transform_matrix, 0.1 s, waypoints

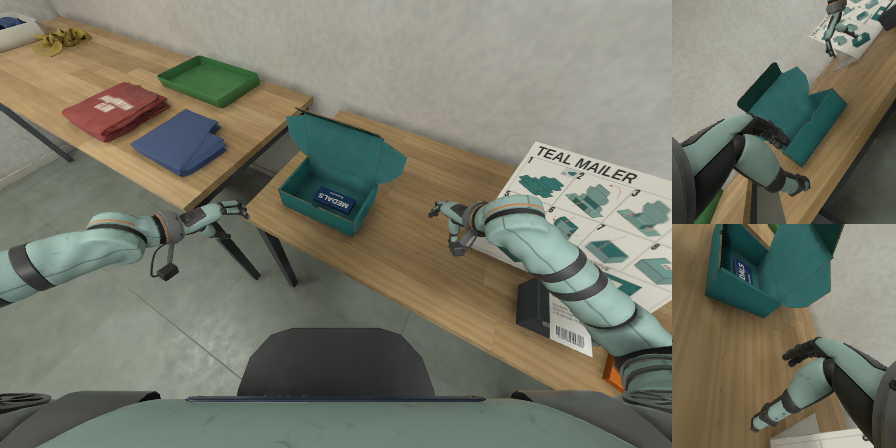R 405 -262 123, 3 -11 -99, 97 26 0, 79, tips 12 -7 104, 18 85 105, 4 85 105. L 398 236 151, 28 -29 -92, -64 65 -40, 51, tips 13 -7 105, 18 -71 106, 4 -71 105. Base. Head 0 52. Camera 120 0 596, 53 0 -85, 0 -100 0
right matrix: -0.257 0.966 0.027 0.405 0.960 0.258 -0.113 -0.262 -0.116 -0.003 -0.993 0.123; gripper: 0.079; thumb: 0.012 -0.007 0.104; index: 0.018 0.085 0.105; middle: 0.004 0.085 0.105
left matrix: -0.711 -0.643 0.284 0.398 -0.703 0.651 -0.285 0.236 -0.002 -0.403 -0.915 0.151; gripper: 0.051; thumb: 0.013 -0.007 0.105; index: 0.018 -0.071 0.106; middle: 0.004 -0.071 0.105
base: 0.000 0.000 0.000
head: -0.001 0.902

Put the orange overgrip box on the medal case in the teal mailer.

right matrix: -0.261 0.965 0.015 0.386 0.958 0.261 -0.116 -0.310 -0.116 -0.016 -0.993 0.121; thumb: 0.012 -0.007 0.105
left matrix: -0.711 -0.648 0.274 0.398 -0.703 0.653 -0.282 0.236 0.004 -0.393 -0.920 0.151; index: 0.018 -0.072 0.105
base: 0.000 0.000 0.001
head: -0.008 0.897
